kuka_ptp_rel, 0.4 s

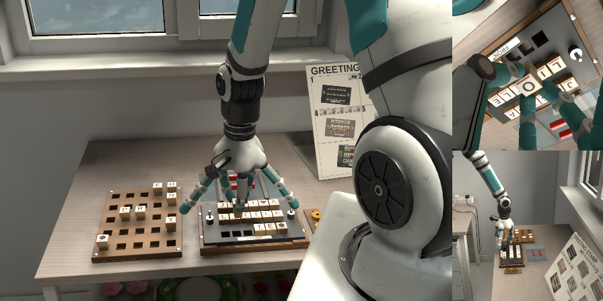R joints 45 30 123 1 27 15, 369 -302 840, 1 1 -100, 49 -87 0, 23, tips 0 -19 147, 109 -36 133, 12 16 147, -12 16 147, -106 -34 135. Torso joints 682. Base. Camera 100 367 1350, 35 -80 -48, -92 -40 -1

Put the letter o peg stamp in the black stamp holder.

PTP_REL {A1 1.93, A2 4.54, A3 0.52, A4 0.09, A5 -5.06, A6 -2.03}
GRIP(8.3)
